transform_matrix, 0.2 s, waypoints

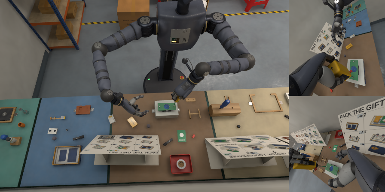R 560 -255 1052, -41 83 -38, 87 23 -44, 76, tips 15 2 124, 24 92 126, 6 92 125, -10 40 66, -22 39 59. L 517 -50 1071, -4 0 -100, -57 82 2, 36, tips 18 -20 124, 24 -72 126, 6 -70 126, -10 -43 56, -22 -42 51. Base. Camera 934 -242 1961, -43 -1 -91, 4 100 -3
right matrix: 0.280 0.866 -0.414 0.560 0.516 0.228 0.826 -0.255 0.809 -0.445 -0.384 1.052; gripper: 0.076; thumb: 0.015 0.002 0.124; index: 0.024 0.092 0.126; middle: 0.006 0.092 0.125; ring: -0.010 0.040 0.066; little: -0.022 0.039 0.059
left matrix: -0.817 -0.575 -0.042 0.517 -0.576 0.818 0.000 -0.050 0.034 0.025 -0.999 1.071; gripper: 0.036; thumb: 0.018 -0.020 0.124; index: 0.024 -0.072 0.126; middle: 0.006 -0.070 0.126; ring: -0.010 -0.043 0.056; little: -0.022 -0.042 0.051
base: 0.000 0.000 0.000

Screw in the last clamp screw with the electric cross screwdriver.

right matrix: 0.279 0.866 -0.414 0.559 0.516 0.228 0.826 -0.255 0.809 -0.444 -0.384 1.053; thumb: 0.015 0.001 0.124; index: 0.024 0.092 0.125; little: -0.021 0.039 0.059
left matrix: -0.817 -0.575 -0.042 0.517 -0.576 0.818 0.000 -0.051 0.034 0.025 -0.999 1.071; gripper: 0.021; thumb: 0.021 -0.055 0.112; index: 0.022 -0.051 0.120; middle: 0.005 -0.053 0.119; ring: -0.010 -0.043 0.055
